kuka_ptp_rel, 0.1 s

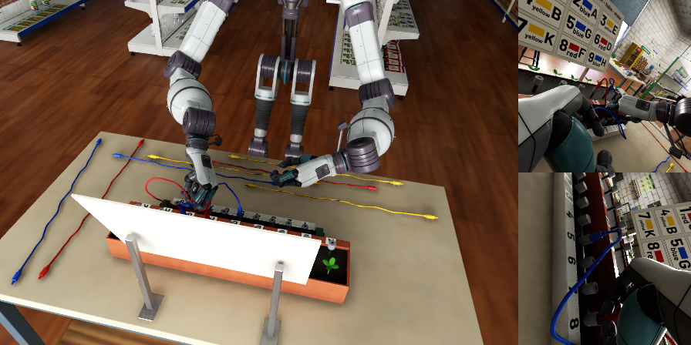R joints 51 21 -39 77 19 -49 -21, 901 -141 63, 48 -35 -81, 69 72 9, 0, tips 20 41 132, 28 65 135, 9 56 78. L joints 45 23 -20 73 93 -66 6, 767 89 144, -32 -84 -43, -94 35 1, 12, tips 24 -35 134, 26 -81 135, 9 -54 93. Torso joints 552. Base. Camera 1590 176 861, -74 -13 -66, -20 98 4

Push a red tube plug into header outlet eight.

R: PTP_REL {A1 -0.74, A2 0.08, A3 0.07, A4 0.74, A5 -2.03, A6 0.92, A7 0.65}
R: GRIP(0.2)
L: GRIP(12.7)
